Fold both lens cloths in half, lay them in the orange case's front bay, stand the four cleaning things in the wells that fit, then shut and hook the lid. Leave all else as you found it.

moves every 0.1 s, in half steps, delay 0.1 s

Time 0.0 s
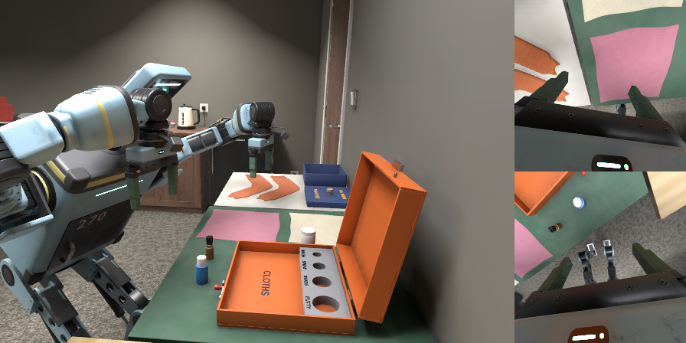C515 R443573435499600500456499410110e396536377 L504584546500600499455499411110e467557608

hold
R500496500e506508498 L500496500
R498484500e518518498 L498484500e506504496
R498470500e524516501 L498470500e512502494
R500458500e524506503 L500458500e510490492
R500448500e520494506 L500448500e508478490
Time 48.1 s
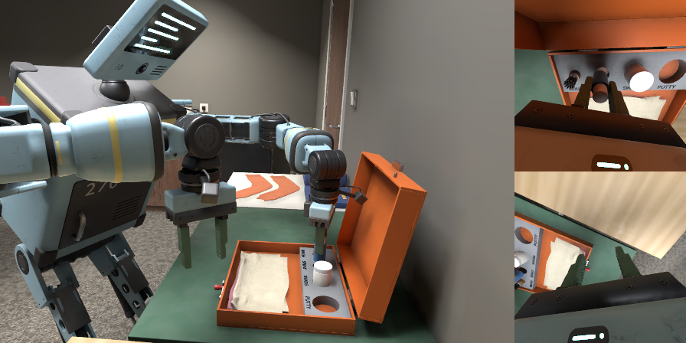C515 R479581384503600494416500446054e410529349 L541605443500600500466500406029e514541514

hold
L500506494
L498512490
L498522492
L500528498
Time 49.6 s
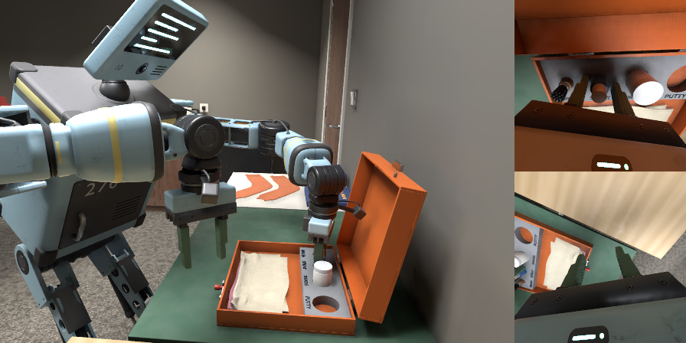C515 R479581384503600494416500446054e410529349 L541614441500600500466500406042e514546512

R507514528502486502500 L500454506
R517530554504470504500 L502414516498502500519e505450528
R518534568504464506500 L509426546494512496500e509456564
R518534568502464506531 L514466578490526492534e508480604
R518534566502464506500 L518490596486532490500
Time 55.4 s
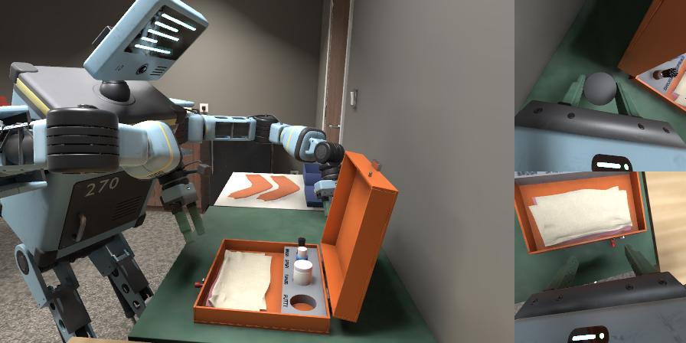C515 R466596435538589474491475403085e437528375 L560603479514587452404501474053e506546566

L404460480500470500500
L417460456500472502500e504478494
L432460434498476502500e521478464
L452466415500482500500e536484433
L470470403500484500500e540482413
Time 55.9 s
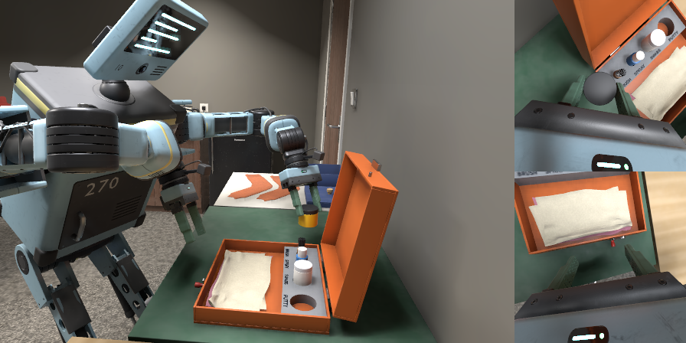C515 R466595435538589474491475403085e437528375 L537592470525587457413500450053e505541569

L482472396500486500500
L486472394498488500500
L486478396498488500500
L488476396500488500500e517484390
L488484394500486500500e507482384
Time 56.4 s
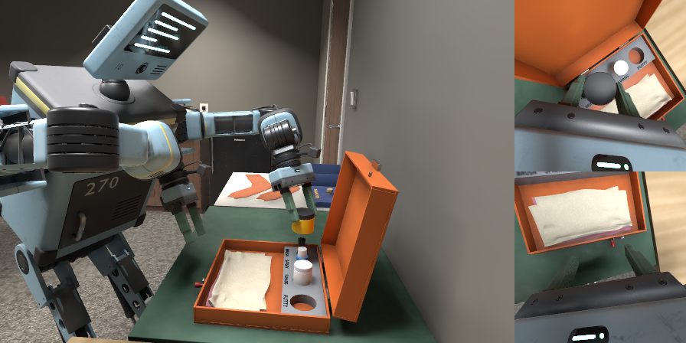C515 R466596435538589474491475403085e437527375 L531585443530587460420500439053e514537542

L488498396500484500500e499490384
L490516398498480498500e491498384
L492548408500478498500
L496556416498476498500
L498574430498476500500
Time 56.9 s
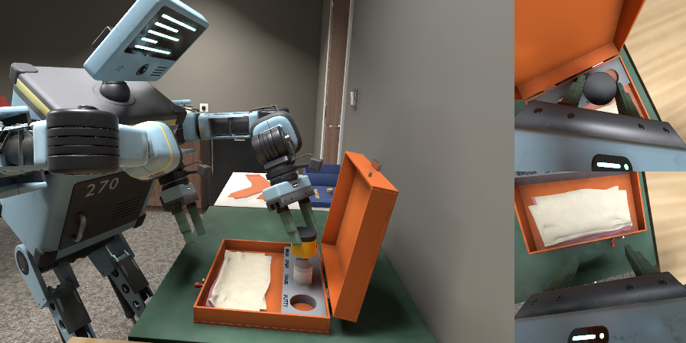C515 R466596435538589474491475403085e437528375 L528587415537587466432500427053e513536510

L499578454500482500500
L501570478500492500500
L500542496
L500514502
R500500500
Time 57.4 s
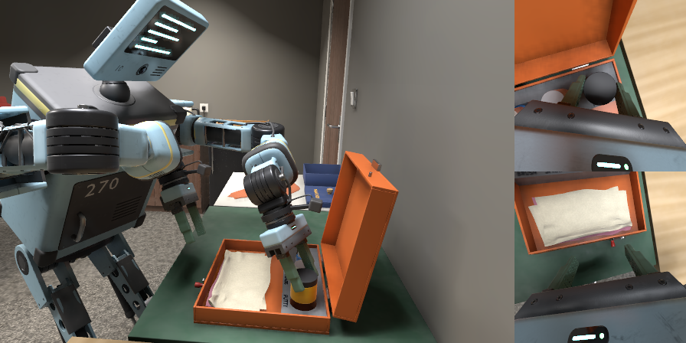C515 R466596435538589474491475403085e437528375 L528604403541587471442500419053e509546496

hold
L500502500
L500508502e500496498
L500516502
L500522500
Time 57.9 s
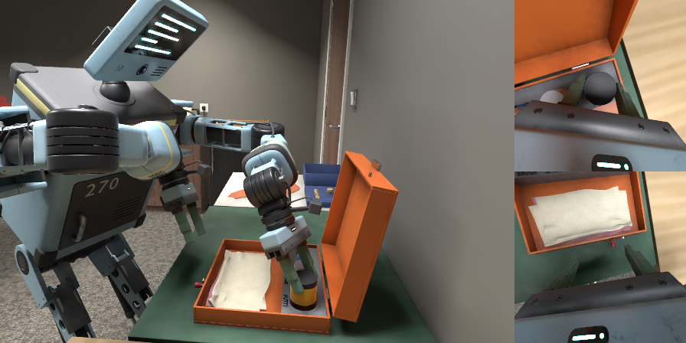C515 R466596435538589474491475403085e437528375 L528606404541587471442500419053e509546496

L500530500
L500532500
L500528500
L500518502
hold
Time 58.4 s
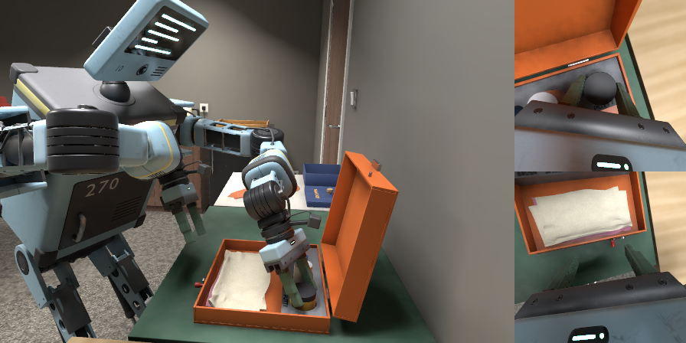C515 R466596435538589474491475403085e437528375 L528613404540587471442500419053e508550495

hold
L500502500500500500513
hold
hold
hold
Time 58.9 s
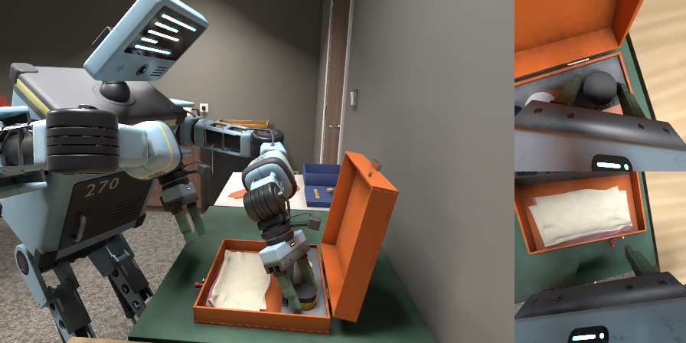C515 R466596435538589474491475403085e437528375 L528613404540587471442500419066e508551496

hold
R505490460498500500500 L500452500
R512480418 L502406500e506446506
R514476400500500498500 L502388500500498500503e504434504
R512478402500500498500 L504394502502496500500
R514478402 L516396510500490498500
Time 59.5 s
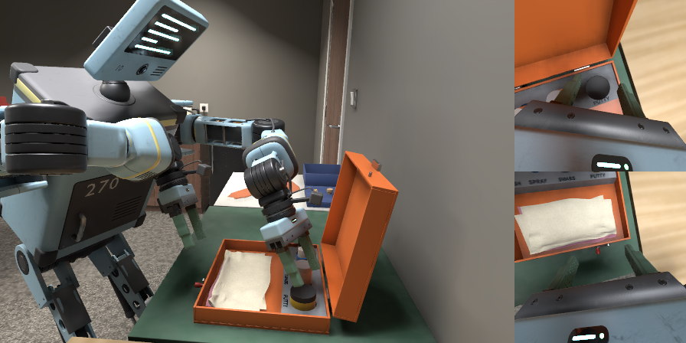C515 R468592421538588473491475404085e427525364 L528597404541586471442500418067e509542497

R514476402 L526396519500482498500
R514476402 L527396523500478496500e496442506
R514476404498500498500e427494458 L530396521498478496500e492440500
R514476404e431494464 L530398521498478496500e488446500
R514476404e435498470 L529396523498478496500
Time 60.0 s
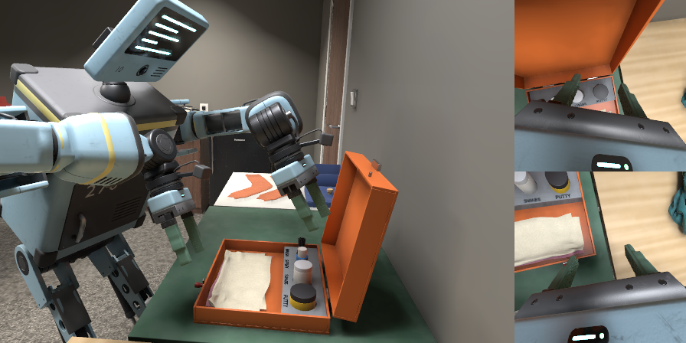C515 R472587398539588473491475404085e406524348 L533572408546585476454501411069e508527498

R514478402e439504475 L531400525500476496500
R512478410e450502483 L535402527500476496500
R507488444498500498500 L547412535498476496500
R504494482 L559424543498476496500
R502500500 L575456556500476496500
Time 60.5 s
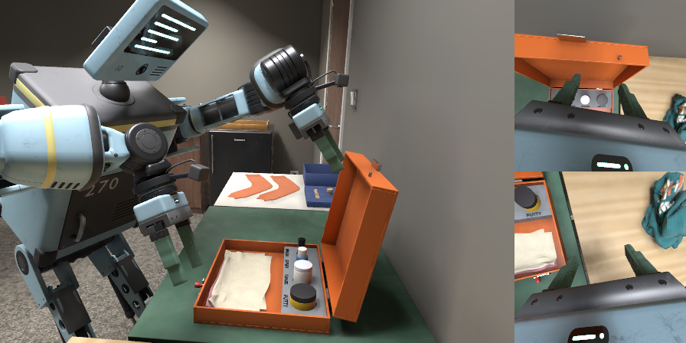C515 R475580372540588473491475404085e391524342 L544542415554583487476500403069e504514497

L579482558498480496500
L553498537500488498500
L518500512
hold
hold
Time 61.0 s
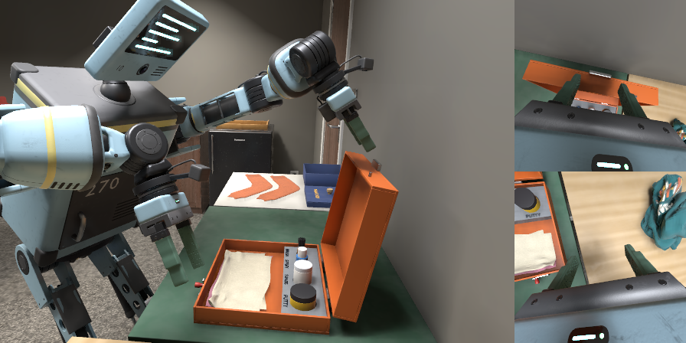C515 R476580372540587472491474404085e391524342 L559536426557582495490500400069e504513499

L520526496
L540550495
L540552495e504522490
L526536497
R498500500 L510518498
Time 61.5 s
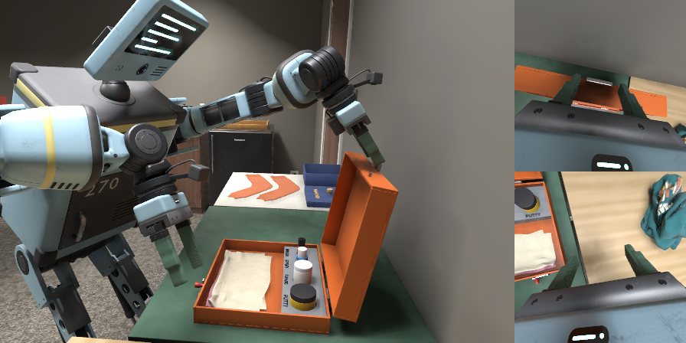C515 R475581372540587472491474404085e391524342 L564543426557582495490501400069e505517498

L502506500500500500487
hold
L500500500500500500484
hold
hold
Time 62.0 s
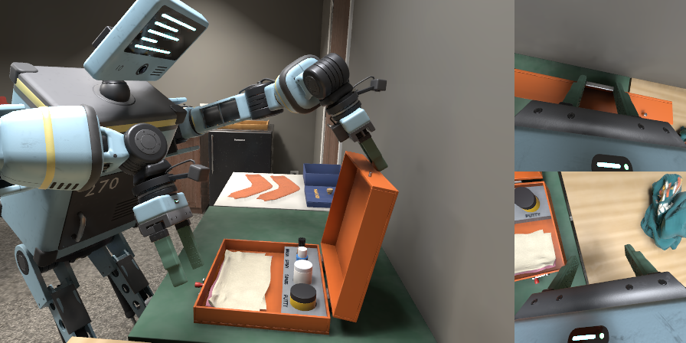C515 R475581372540587472491474404085e391524342 L566546425557582495490501400050e506518498

hold
L454490501500500504493
L408480506500500508504
L384484507500502510500
L382492507502502510500e501480528
L384502507502498512500e498480518
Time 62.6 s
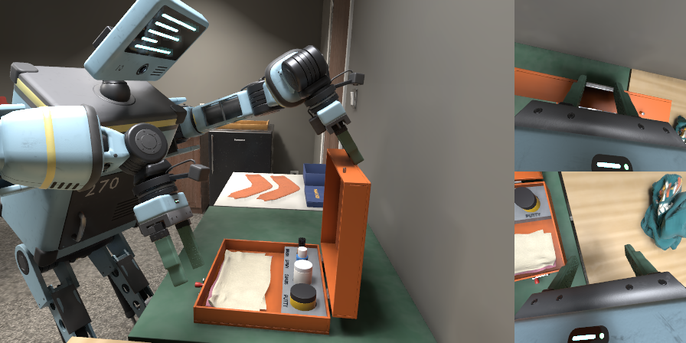C515 R475580372540587472491474404085e391524342 L551543427554584494490500401050e507515504

L384512507502498512500
L386522507502500512500
L386530505502500512500e494484502
L390540505502500512500e492482498
L394548506502500512500e496498490
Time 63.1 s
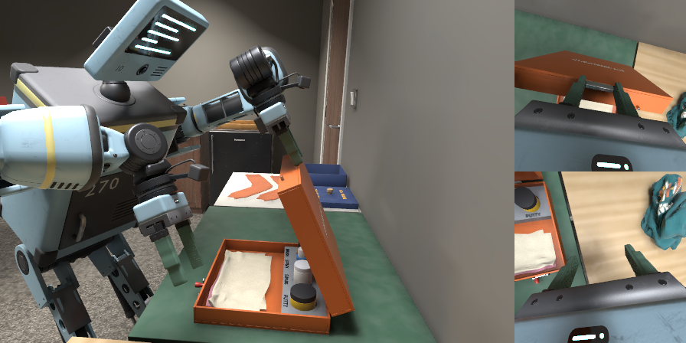C515 R475580372540587472491474404085e391524342 L523546430548588495490499401050e507512508

L398556506502500512500e502516484
L402564504502500512500e501518476
L408572504502500512500
L414580504502500512500
L422586504502500512500
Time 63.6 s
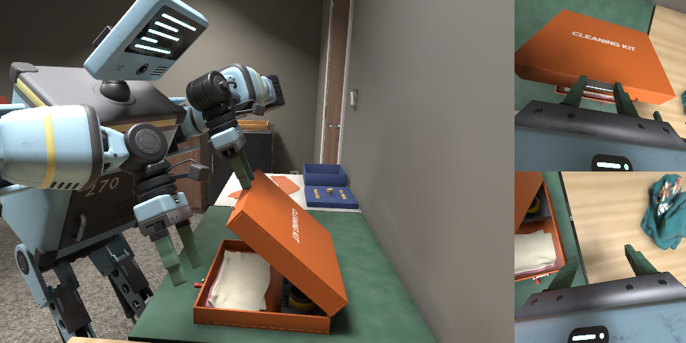C515 R475580372540587472491474404085e391524342 L494562433539592496490500400050e507514504

L430590502502500510500
L444582503502500510500
L458572501502500512500e502538482
L468564501502502510500e500532484
L474560501502502508500
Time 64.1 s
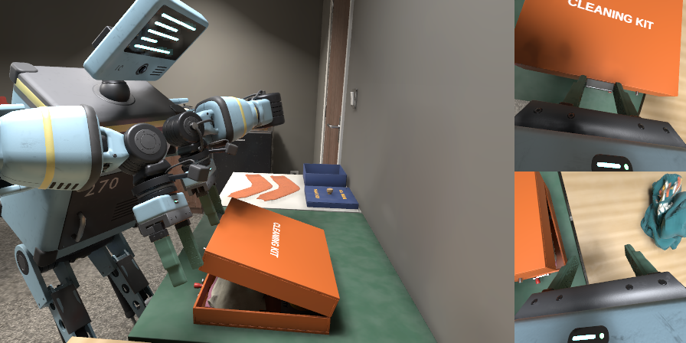C515 R475581372540587472491474404085e391524342 L478584434533594497491500400050e507525496

L478560501502502508500
L480560502500502508500
L484560502502502510500
L486554502
L490532502500502506500
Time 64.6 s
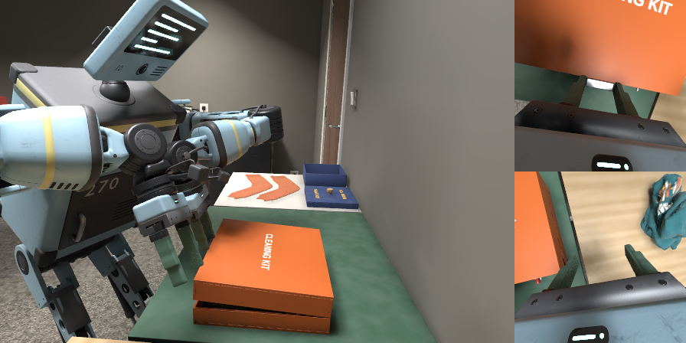C515 R475581372540587472491474404085e391524342 L472600434529596497491500400050e507535493

L500500500500500500500
hold
hold
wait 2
L500500500502500500516
hold
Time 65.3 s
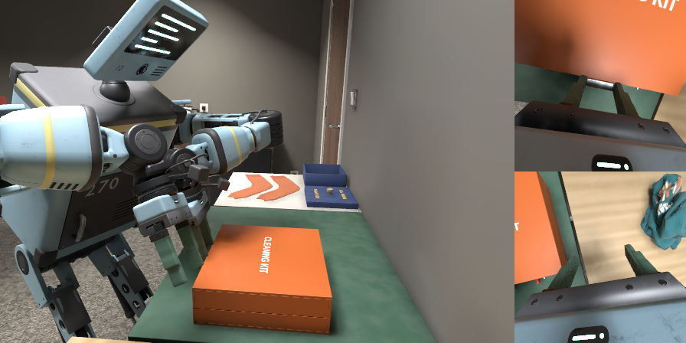C515 R475581372540587472491474404085e391524342 L472603434528596497491500400050e507537493

hold
hold
hold
hold
R489480536 L510478514494500506500
R480466572 L521458531488502512500
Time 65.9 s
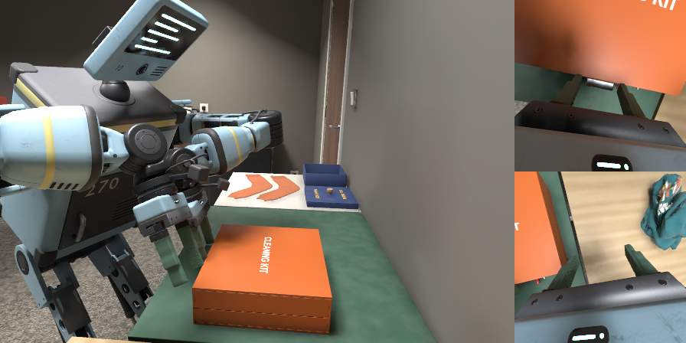C515 R475581372540587472491474404085e391524342 L472602434528596498491501400066e507537492

R476488591 L547462545482504518500
R476528591500500500482 L569480552479504522482
R478554584 L581488554477504523500e524516665
R478566578502500502463 L581488554477504523465
R478568576e567520532 L579486556477504523500
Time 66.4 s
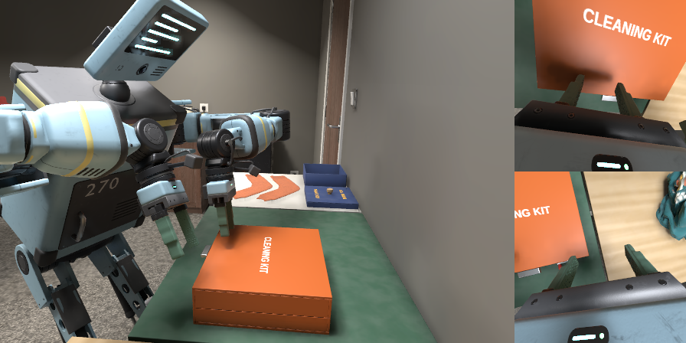C515 R469583394540587472491474404085e402522347 L486595446511598481489482402050e515538525

R478570576500500500460 L573486552479504522500
R478570576500500500461 L547490533486502512500
R478570576 L518498510
R476570571 L502500498500500500500
R478566568
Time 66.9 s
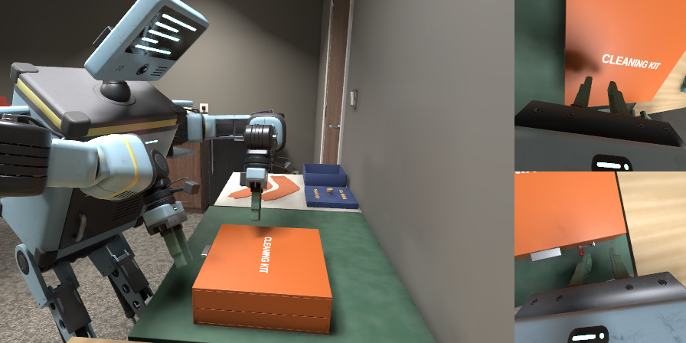C515 R463601414540587472490474404030e422531358 L500592456497594466491466407030e512542551

R487540544
R496512516
hold
hold
R502500500
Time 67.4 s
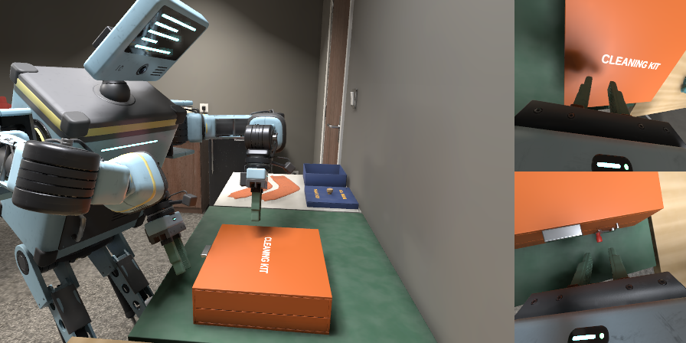C515 R460610424540587472491474404030e431539366 L500592456497594466491466406030e512542551

R504504498 L500504500
R520524488498498500500 L498526500500498500500
R536546481496498500500 L496548500
R534546481498498500500 L498546500500498500500
R524534489 L500530500
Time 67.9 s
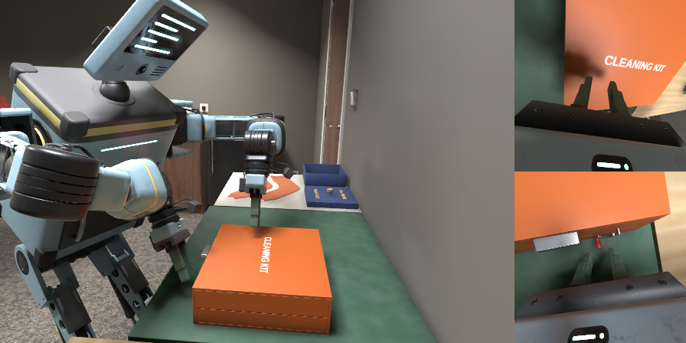C515 R465615422540587471491473404030e431541365 L500597456497594466491466406030e512544551

R512516494 L500514502
R504506498500500500486
hold
R502500500500500500477
hold
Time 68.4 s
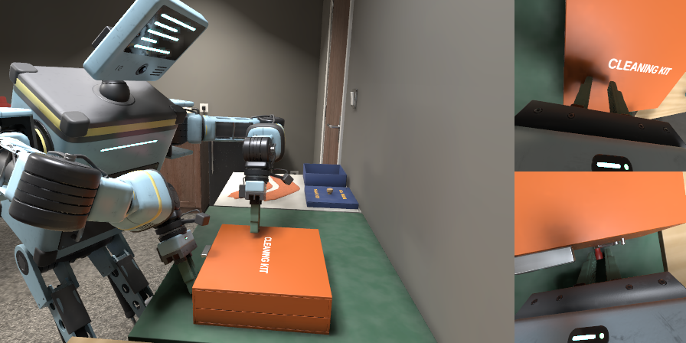C515 R468620420540587472492472404016e431544365 L500600456498594466492466406029e512546551

hold
hold
R500494498516500498500
R500488498530500497500
R500486498536500497500
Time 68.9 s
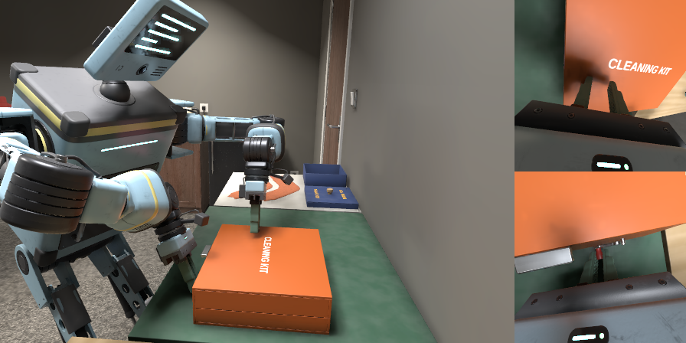C515 R468620420541588476492477403011e429544363 L500600456497594466492466406029e512546551

R500486496536500497500
R500486496536500497500
R500486494536500497500
R500486492536500497500
R500488492534502497500
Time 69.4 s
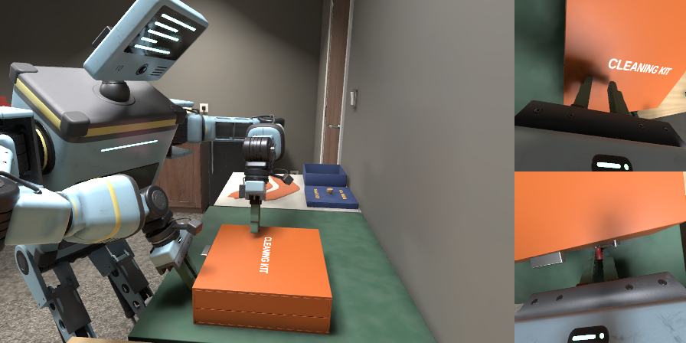C515 R468616420543589512493517402011e411546349 L500600456497594466492466406029e512546551

R500488490534502497500
R500490490536500497500
R498490488536500497500e442504481
R498492488536500497500e446502483
R498492488536500497500e452502487
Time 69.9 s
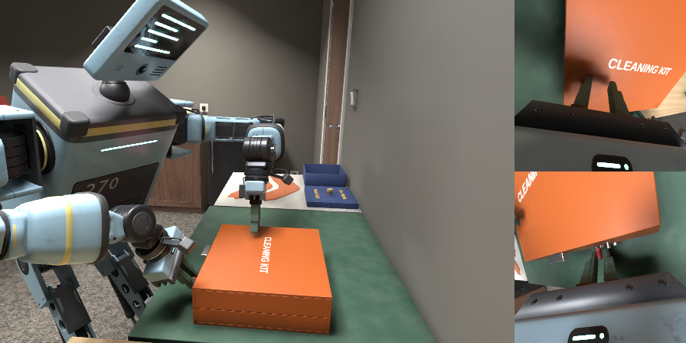C515 R468613419546579542494550413011e394549341 L500600456497594466492466406029e512546551

R498494488534500499500
R498494486534500499500
R498496486536502497500e450542495
R498498484536502497500e444564499
R498498482532502497500
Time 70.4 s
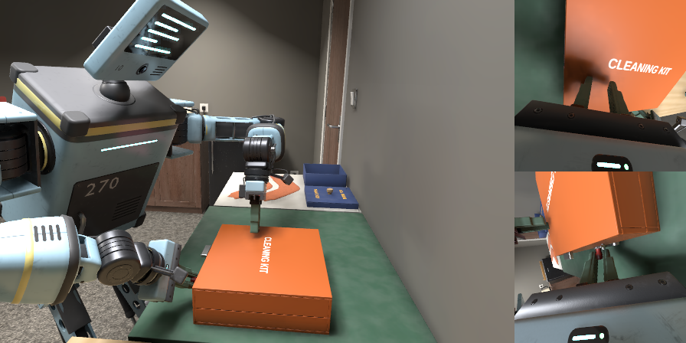C515 R468612417548558566496577436011e382553339 L500600456497594466492466406029e512546551

R498498482520502498500
R498500482
hold
hold
R498500482498502500523
hold
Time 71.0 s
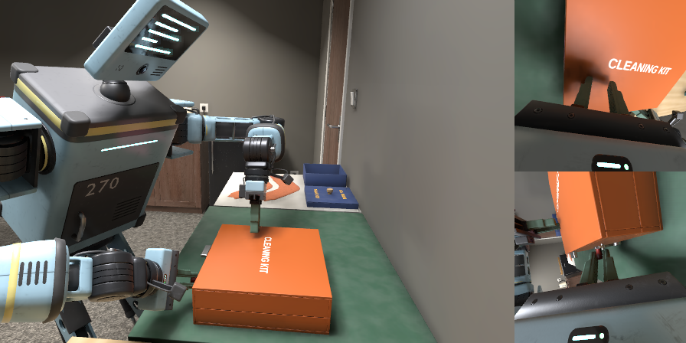C515 R468611417548548573497584446011e377562340 L500600456497594465492465407029e512546551

Re486506500
hold
hold
hold
hold
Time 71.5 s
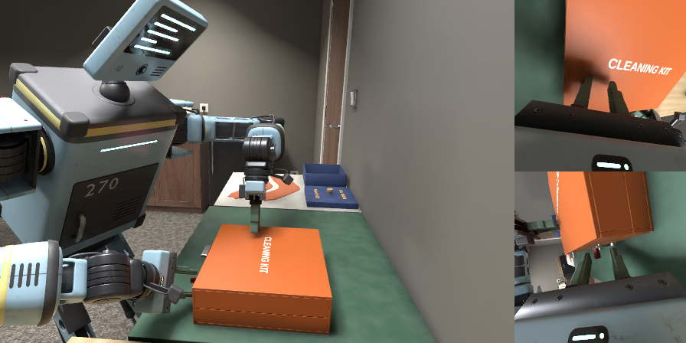C515 R467611414548549572496584446034e375563339 L500600456498594466492466406029e512546551

hold
hold
R476488493494500502500 L498470506e498480502
R456474489488498506500 L496430512500500502531e496460508
R468462489478498507500e486450490 L492404520
R490458492470496509500 L487414530
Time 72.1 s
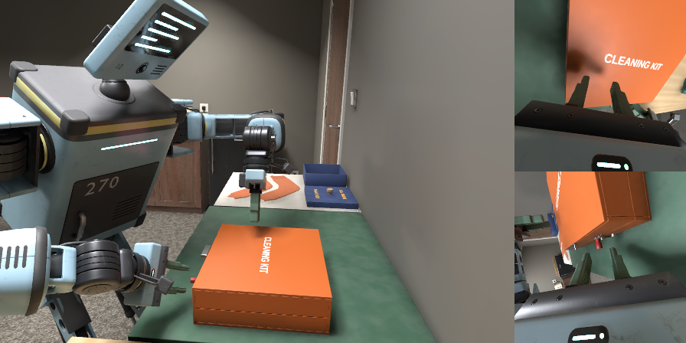C515 R462607413547555569495580440034e371558338 L499590457497594466492466406047e512542552

R504452490468496509500 L491448522
R506450488468496509526 L498482508
R504452488468496511500
R504452488468496511500 L500500498
R502452488468496509500e542442509
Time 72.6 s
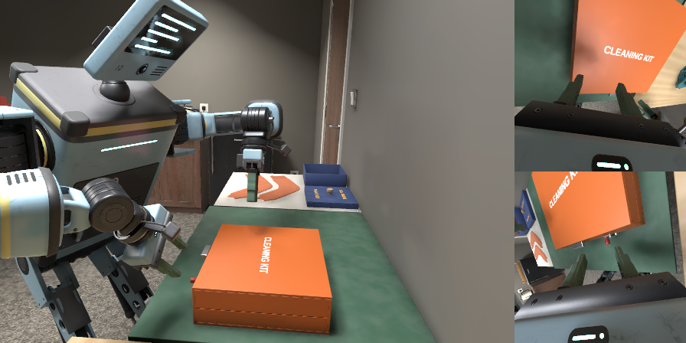C515 R462596410539575553491560421051e377545337 L498581461497594466492466406060e511537556

R502450488466498509500
R502448488466498509500
R504452488470496509500
R502472492482496506500
R500490498
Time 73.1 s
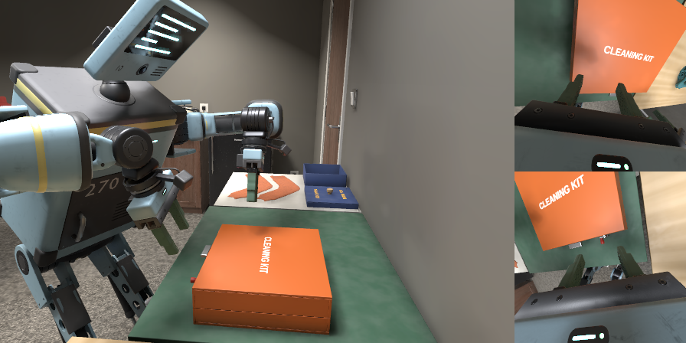C515 R463581406530592526490530405060e388530340 L498581461497594466492466406060e511537555

hold
hold
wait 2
R502502500
R502504500
hold
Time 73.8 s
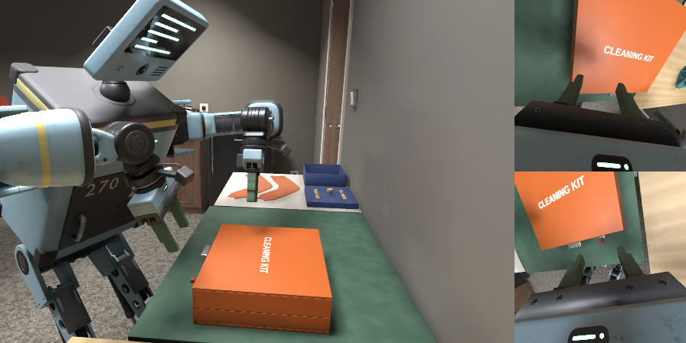C515 R463581406530592526490530405060e389529340 L498581461497594466492466406060e511537555

hold
hold
hold
hold
hold
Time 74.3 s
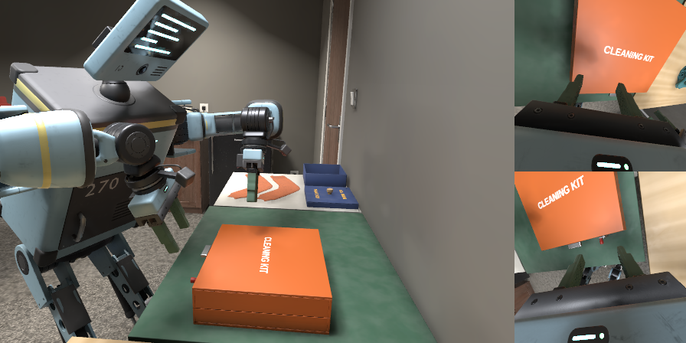C515 R463581406530592526490530405060e389529340 L498581461497594466492466406060e511537555

hold
hold
hold
hold
hold
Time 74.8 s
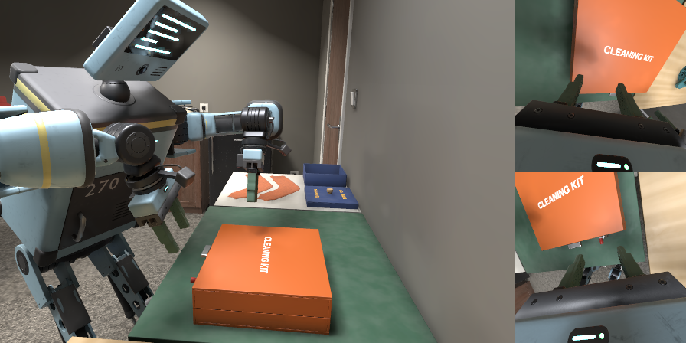C515 R463581406530592526490530405060e389529340 L498581461497594466492466406060e511537555

done
